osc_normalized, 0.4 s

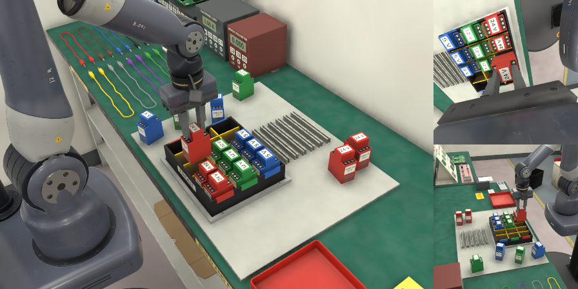R 369 60 173, -1 0 -100, -100 -2 1, 27. Base. Camera 81 -622 756, 34 68 -65, 86 -50 -7

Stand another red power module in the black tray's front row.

[0.006, 0.006, -0.354, 0.000, 0.000, 0.000, 1.00, 0.000, 0.000, 0.000]
